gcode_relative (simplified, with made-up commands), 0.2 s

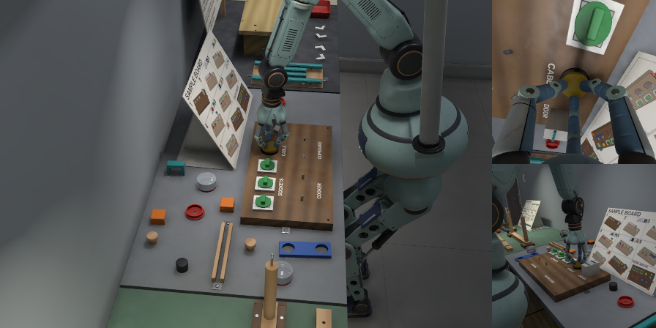R 347 88 813, 0 -1 -100, 97 -26 0, 22, tips 0 -20 146, 16 10 145, -17 9 146. Base. Camera 266 1587 1982, 8 -76 -64, -99 -11 0

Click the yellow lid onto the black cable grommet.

G91 G1 X0.4 Y0.7 Z-6.5 A0.0 B0.0 C0.0 S26.5
